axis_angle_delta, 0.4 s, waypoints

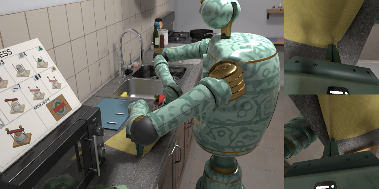R 274 -65 21, 12 -3 -99, 94 -32 12, 2. L 372 138 14, 1 1 -100, -95 30 -1, 2. Base. Camera 128 1126 726, 20 -90 -39, -98 -21 -4

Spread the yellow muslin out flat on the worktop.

right position: 0.0 0.0 -0.1; rotation: 0.02 1.00 0.09 0.3; gripper: 0.0
left position: -0.3 0.2 -0.2; gripper: 1.7
base: 0.0 0.0 0.0
